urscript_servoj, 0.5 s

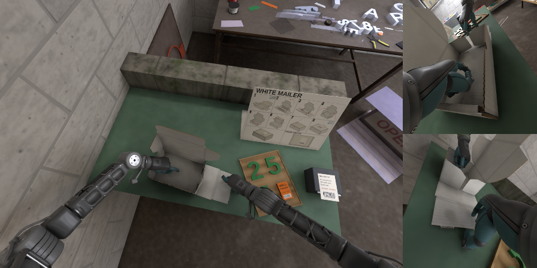R joints -14 43 -41 103 15 -17 9, 319 -155 864, 12 11 -99, 74 65 16, 24, tips 16 20 107, 17 74 108, 6 44 74, -10 40 66. L joints 22 38 -56 79 83 -48 -74, 420 161 870, 0 -1 -100, -7 100 -1, 0, tips 33 -78 95, 29 -110 121, 5 -40 64, -10 -38 59. Torso joints 597. Base. Head -5 66. Camera 219 -5 1738, 41 -4 -91, -9 -100 0
servoj([-0.2441, 0.7551, -0.7219, 1.7949, 0.2656, -0.2974, 0.1520]) # right
rq_move(192) # right
set_thumb([0.016, 0.020, 0.107]) # right
set_index([0.017, 0.074, 0.108]) # right
set_middle([0.006, 0.044, 0.074]) # right
set_ring([-0.010, 0.040, 0.066]) # right
servoj([0.3829, 0.6623, -0.9735, 1.3719, 1.4539, -0.8444, -1.2849]) # left
rq_move(255) # left
set_thumb([0.033, -0.078, 0.095]) # left
set_index([0.029, -0.110, 0.121]) # left
set_middle([0.005, -0.040, 0.064]) # left
set_ring([-0.010, -0.038, 0.059]) # left
set_torso([0.597])
set_base([0.000, 0.000, 0.0000])
set_head([-0.0884, 1.1512])

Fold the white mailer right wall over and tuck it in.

servoj([-0.2440, 0.7506, -0.7241, 1.7866, 0.2639, -0.2919, 0.1506]) # right
rq_move(191) # right
set_index([0.017, 0.074, 0.107]) # right
set_ring([-0.010, 0.040, 0.067]) # right
servoj([0.3911, 0.6591, -1.0032, 1.3655, 1.3756, -0.8302, -1.2219]) # left
set_thumb([0.033, -0.078, 0.094]) # left
set_index([0.023, -0.087, 0.126]) # left
set_torso([0.596])
set_base([0.000, 0.000, 0.0001])
